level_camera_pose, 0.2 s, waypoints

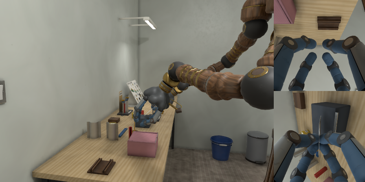R 133 364 1625, -75 65 15, 31 54 -79, 4, tips 0 -13 177, 11 0 176, -1 11 177, -12 -1 176. L 21 276 967, -55 82 16, 41 43 -81, 26, tips 0 23 179, 23 0 179, 0 -22 179, -23 0 179. Base. Camera 514, 0 14 99, 100 0 0
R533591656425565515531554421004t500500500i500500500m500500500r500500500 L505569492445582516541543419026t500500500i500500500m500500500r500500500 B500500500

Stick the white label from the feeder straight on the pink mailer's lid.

R533591656425565515531554422000t500503498i496500498m502496498r503501498 L505569492445582516541543419025m500499500r499499500
